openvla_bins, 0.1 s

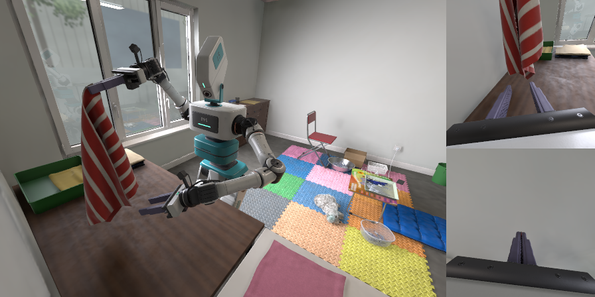R -425 -192 603, -53 56 -64, -84 -25 48, 2. L -284 218 702, -90 27 34, 22 -40 89, 50. Base. Camera 1478, 3 -91 -41

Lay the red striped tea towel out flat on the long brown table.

128 128 128 128 128 128 9 122 127 132 128 126 132 94 128 128 128
